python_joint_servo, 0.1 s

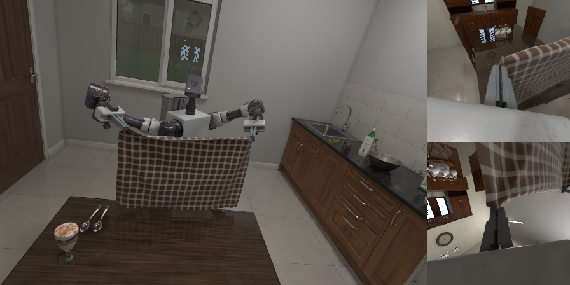R joints 78 133 -38 99 -53 46 -94, 263 -591 459, 94 13 -30, -17 98 -11, 2. L joints 124 25 -96 95 -25 4 -76, 595 -120 459, 47 -83 -31, -88 -39 -28, 2. Torso joints 580. Camera 1066 -1094 832, -54 75 -38, 76 63 18
right.servo_j([1.363, 2.327, -0.666, 1.728, -0.918, 0.798, -1.642])
right.gripper.move(0.002)
left.servo_j([2.172, 0.430, -1.669, 1.653, -0.444, 0.078, -1.319])
left.gripper.move(0.002)
torso.move(0.580)

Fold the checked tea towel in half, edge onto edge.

right.servo_j([1.363, 2.328, -0.666, 1.728, -0.918, 0.798, -1.643])
right.gripper.move(0.005)
left.servo_j([2.173, 0.430, -1.669, 1.654, -0.445, 0.077, -1.320])
left.gripper.move(0.000)
